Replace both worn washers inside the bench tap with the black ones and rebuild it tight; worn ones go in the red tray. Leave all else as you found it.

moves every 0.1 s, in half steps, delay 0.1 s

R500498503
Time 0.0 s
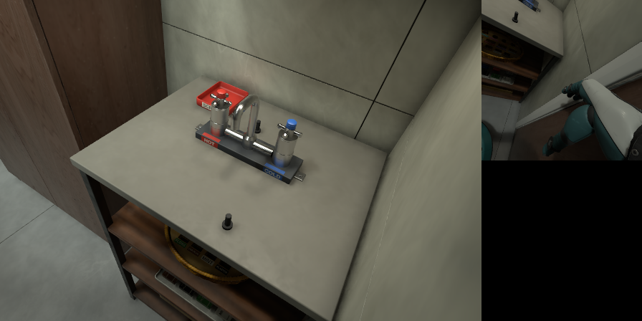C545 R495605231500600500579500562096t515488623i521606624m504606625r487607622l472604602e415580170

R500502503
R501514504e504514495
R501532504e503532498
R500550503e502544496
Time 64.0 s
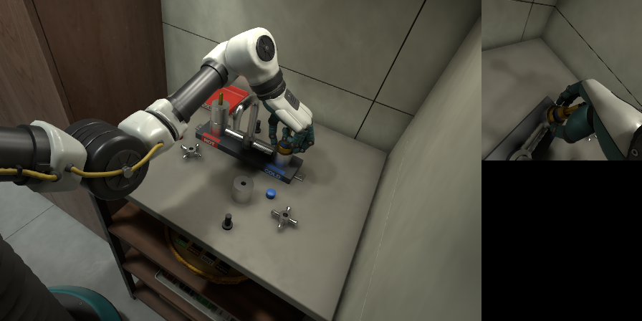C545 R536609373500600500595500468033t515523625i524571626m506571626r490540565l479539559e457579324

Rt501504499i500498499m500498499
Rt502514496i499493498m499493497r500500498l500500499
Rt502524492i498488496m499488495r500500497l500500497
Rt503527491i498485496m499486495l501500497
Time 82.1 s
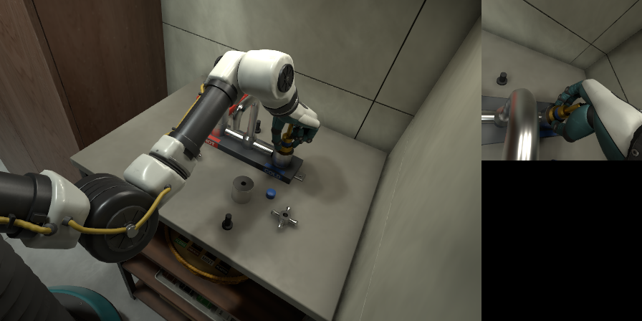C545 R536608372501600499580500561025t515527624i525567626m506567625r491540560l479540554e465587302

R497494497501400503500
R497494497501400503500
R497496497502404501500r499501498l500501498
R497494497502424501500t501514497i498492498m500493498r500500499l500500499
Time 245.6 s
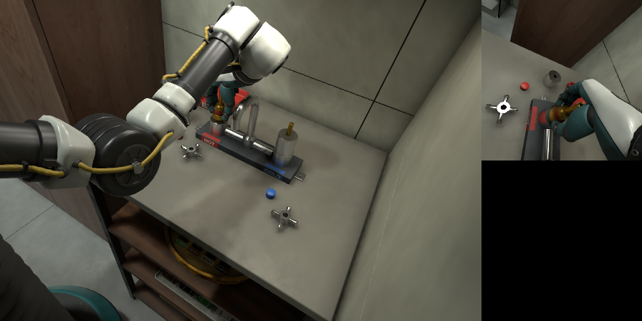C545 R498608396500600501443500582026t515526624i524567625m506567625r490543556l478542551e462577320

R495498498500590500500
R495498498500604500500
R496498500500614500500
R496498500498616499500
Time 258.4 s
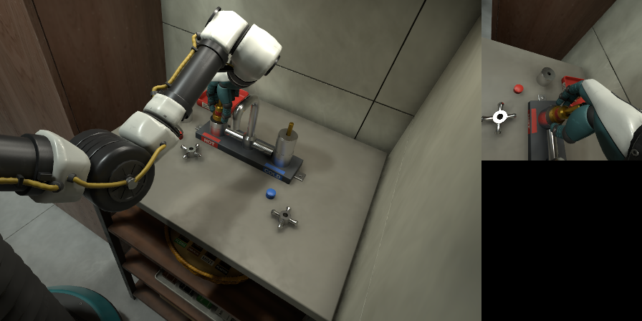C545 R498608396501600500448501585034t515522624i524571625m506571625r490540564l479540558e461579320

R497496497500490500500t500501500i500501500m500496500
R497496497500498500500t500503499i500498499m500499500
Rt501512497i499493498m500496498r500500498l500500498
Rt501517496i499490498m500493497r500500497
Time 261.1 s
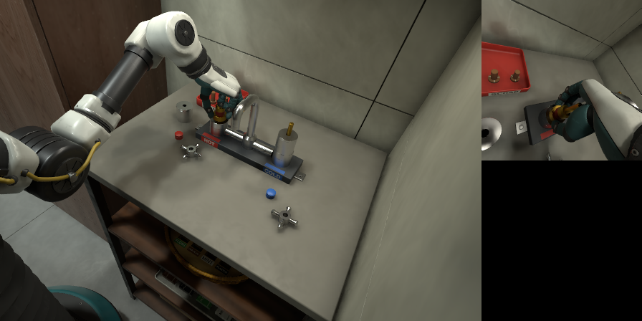C545 R497608395499600500598500519025t515527624i524567625m506567625r490543556l478542551e432589329

R496496498t500499500i500501500m500501500
R496498498500470500500t500498500i500503500m500503500
R496498498499418502500t500497500i500504500m500504500
R497496497500390500500t500498500
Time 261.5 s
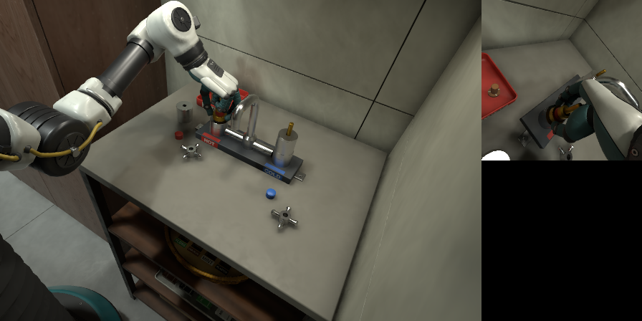C545 R497608396500600500600500492029t515525624i524569625m506569625r490543556l478542551e431585333

R499494497501386498500i500501500m500501500
R498496499501386498500t500499500r500499502l500499501
R497496501502384501500r500497503l501497503
R498494499502386501500t500499500r500498506l500498504
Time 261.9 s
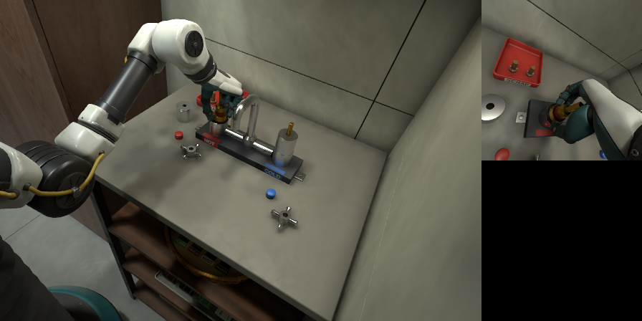C545 R497609395501600499576500565034t515523624i524572625m506572625r490543556l478542551e436594321

R500494500502386501500r500499504l501498504
R498494499502384501500l501500505
R498494499501386503500m500501500r500500502l501500504
R498492499501390503500r500500502
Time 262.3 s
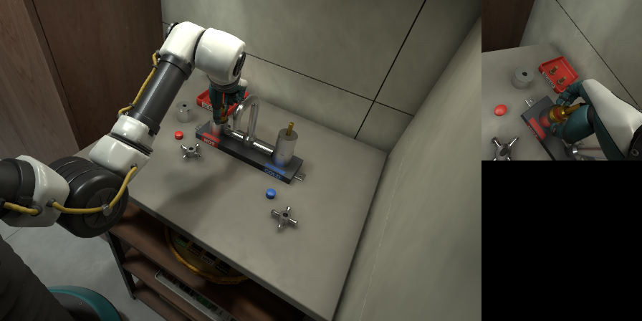C545 R497609395501600500505500600034t515522624i524572625m506571625r490540562l479539556e452591314

R500492500502394501500t500501500i500498500m500499500r500500504l500500502
R498492499502422501500t500504500i500496500m500496500
R496494498502460501500i500496500
R496496498500488500500t500503500i500495500m500496500
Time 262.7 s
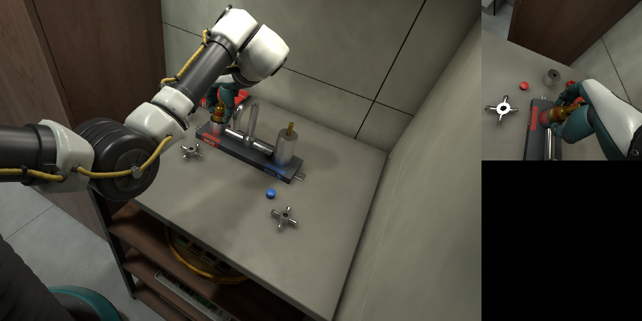C545 R498608395500600501439500579032t515523624i524570625m506571625r490540565l479539559e462576321

Rt500499500i499501500m500496500
R496496498498526499500t500506499i499497499m500498499
R496498498498564499500t501515496i499493498m500494498r500500497l500500497
R497498497500592500500t502524493i499488497m500490496
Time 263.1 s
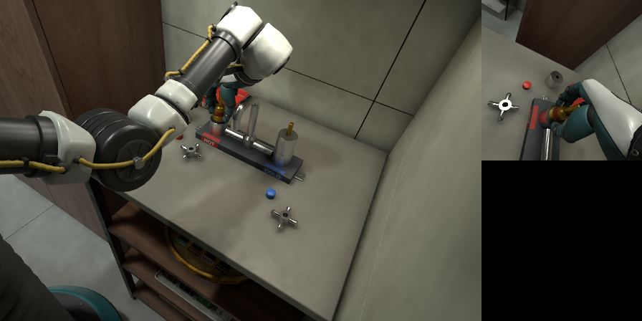C545 R497608395500600500439500579030t515524624i524569625m506568625r490540566l479539560e462576321

R496496498500606500500t503523493r500500497l501500497
R496496498500612500500i498488497m500488496r500500497l501501498
R496496500501614498500l501501498
R496496500501616498500r500500497l500500498
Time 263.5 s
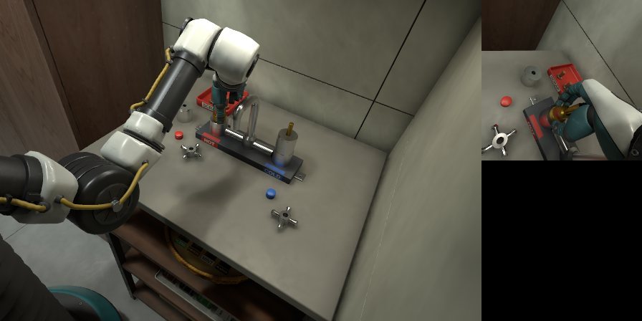C545 R497608395500600500505500600026t514527624i524567625m506569625r490540562l479540556e453590314

R498496499500616500500r500500497l500500498
R498496499498616499500
R498496499498616499500r500501497l500501498
R498496499498616499500t503520494i498489497m499489496l500501498
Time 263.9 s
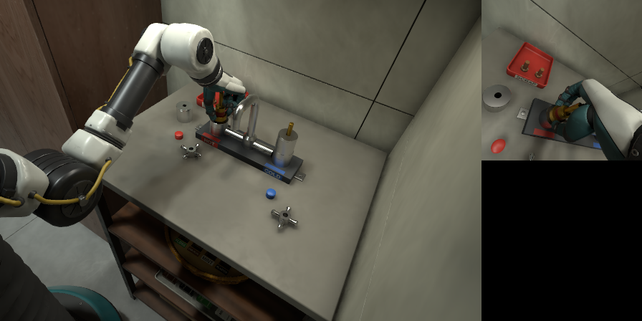C545 R497609395499600501576500565026t515527624i524567625m507568625r490540559l479540553e437594321

R498496499498616499500t503519494i498490497
R498496499498598499500t502511498i499494499m499494498
R496496498498562499500t500502500i500499500m500499500r500500501l500500501
R497496497498508499500t499499500i500502500m501502500
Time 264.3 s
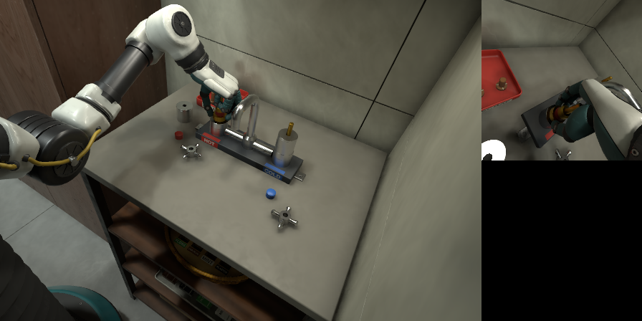C545 R497609396500600500600500493027t515526624i524567625m506568625r490541557l478541552e431586333

R497496497500448500500t500497500i500504500m501504500
R497496497500404500500
R497496497501388498500i500501500m500501500
R498496499501386498500r500499501l500499501
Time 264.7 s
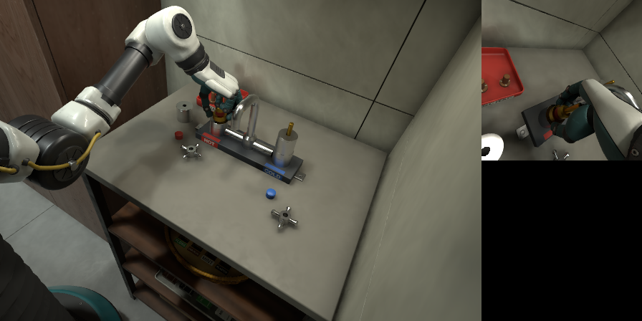C545 R497609395500600499598501518033t515523624i524571625m507572625r490541558l478541553e431589329

R500496500502386501500r500499503l501498503
R500494500502384501500r500500502
R498496499502384501500r500500503l500499503
R496494500502386501500t500499500i500501500m500501500r500501503l500500503
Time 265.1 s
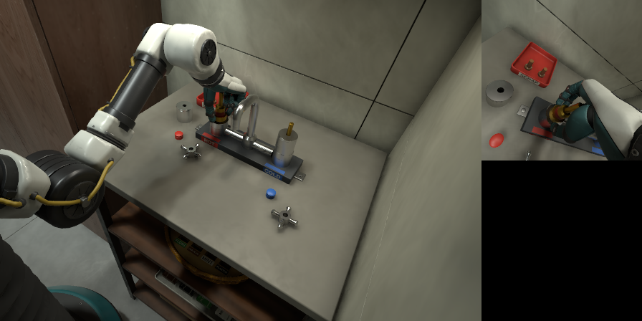C545 R497609395501600499555500584034t515523624i524571625m507571625r491540560l479539555e442594317

R498494499500384500500r499501503
R498494499501386503500r500500502
R498494499501392503500r500500502l500500502
R498494499501402503500t500505500i500495500m499495500r500499502
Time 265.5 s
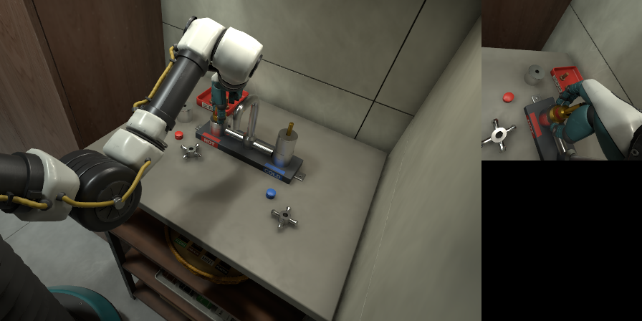C545 R497609395501600499477501597036t515522624i524572625m507572625r490541564l479539558e457586315

R498494499502438501500r500500502
R496494498502472501500i500495500m500495500
Rt500499500i500499500m500499500
Rt500509498i499495499m500496499r500500499l501500499
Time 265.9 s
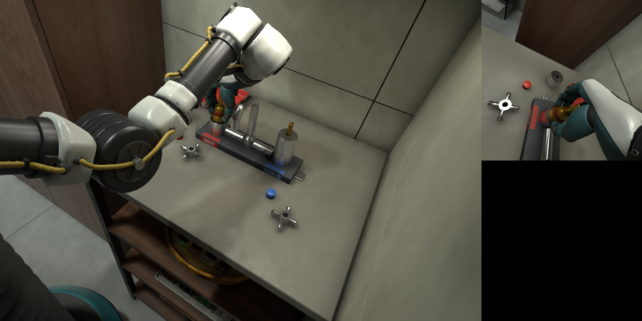C545 R498609395500600501435500576029t515525624i524568626m506568625r490540566l478539559e462575322

Rt501518495i499491498m500492497r500500497l501500497
Rt502523493i498489497m500489496
Rt502518495i499491497m500491496r500500497l501500497
R496494498500524500500t502519495i498489497m500489496r500500497l501500498
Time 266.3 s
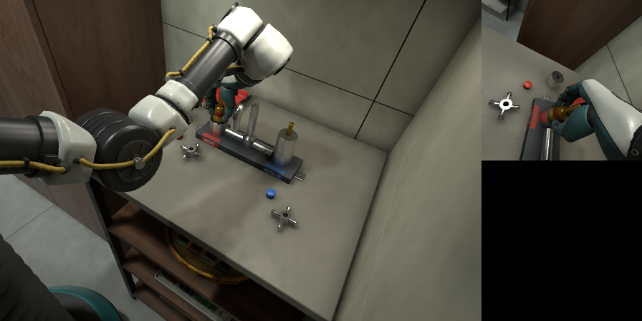C545 R498609395500600501435499576026t515527624i524567626m506568625r490540563l479539557e463575322

R496496498498560499500l500500498
R496496498500588500500t502520494r500500497l500500498
R496496498500602500500t502521494l500500498
R496496498500610500500t502523493i498488497m500488496r499500497l500501498
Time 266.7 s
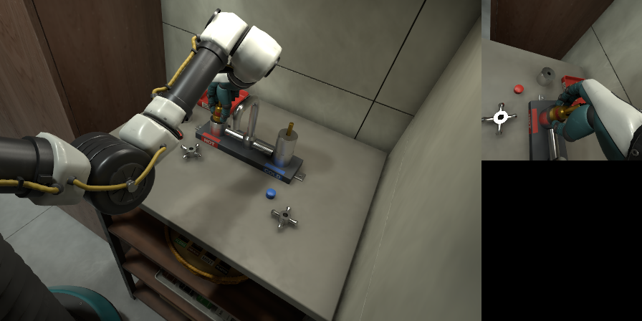C545 R497609395500600500465500594026t515527624i524567625m506568625r491540560l479539555e459584316

R496496500500614500500t503523493l500501498
R497496501501616498500i498487496m499487495r500501498
R497496501498616499500l500501499
R498496499498614499500r500501499l500501499
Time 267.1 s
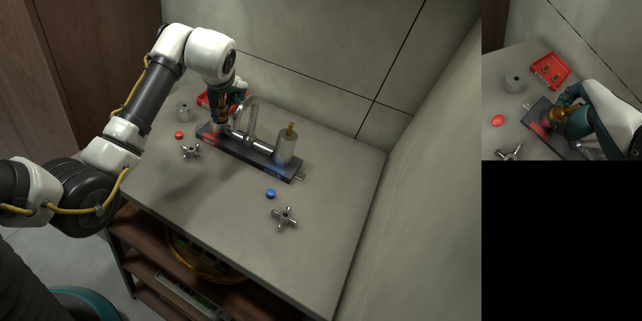C545 R497609395500600501542500591025t515527624i524567626m506568625r490540557l479540552e445594315

R498496499498616499500
R498496499498616499500
R498496499498614499500r500502499
R498494499499602497500t501515496i499492498m500492497r500501500
